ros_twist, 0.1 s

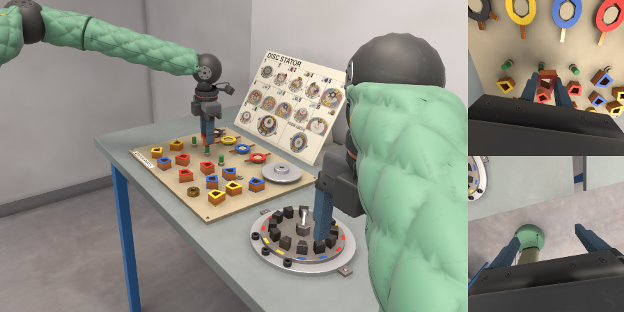R 587 -429 1123, 0 0 -100, 0 -100 0, 110. L 851 343 933, 0 0 -100, -15 -99 0, 31. Camera 244 -657 1437, 52 73 -44, 82 -57 2

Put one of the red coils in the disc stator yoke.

right_twist: {linear: {x: -0.004, y: -0.005, z: 0.000}, angular: {x: 0.00, y: 0.00, z: 0.00}}
right_gripper: {position: 0.110}
left_twist: {linear: {x: 0.014, y: -0.290, z: 0.002}, angular: {x: 0.03, y: 0.02, z: 0.56}}
left_gripper: {position: 0.000}
